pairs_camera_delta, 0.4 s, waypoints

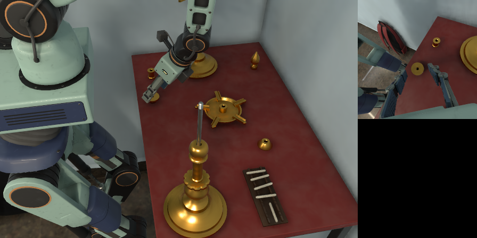R -69 -89 1058, -40 40 83, 59 -58 56, 68. Base. Camera 1466, 0 -70 -71

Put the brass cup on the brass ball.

position x=-10 y=+14 z=+24 rotation rx=+0.0 ry=-0.1 rz=+0.1 | base forward=+0 left=+0 turn_left=+0.0
